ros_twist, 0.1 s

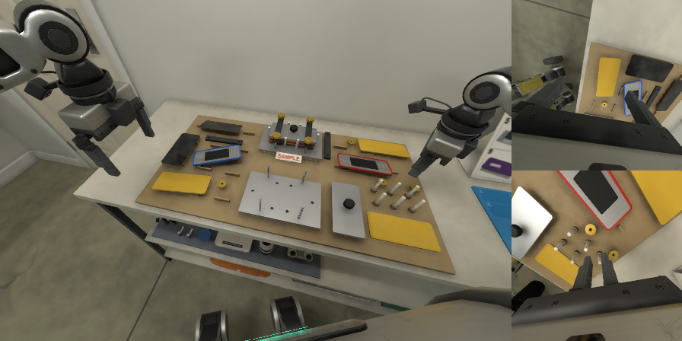R 358 -466 108, 0 0 -100, 60 -80 0, 18. L 454 197 192, 0 0 -100, 92 -39 0, 110. Base. Head -10 50. Camera 116 -13 476, 63 -11 -77, -17 -99 0

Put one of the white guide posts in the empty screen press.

right_twist: {linear: {x: -0.048, y: -0.042, z: -0.022}, angular: {x: 0.00, y: 0.00, z: 0.00}}
right_gripper: {position: 0.018}
left_twist: {linear: {x: 0.000, y: 0.000, z: 0.000}, angular: {x: 0.00, y: 0.00, z: 0.00}}
left_gripper: {position: 0.110}
cmd_vel: {linear: {x: 0.000, y: 0.000}, angular: {z: 0.00}}
head: {pan: 0.00, tilt: 0.00}
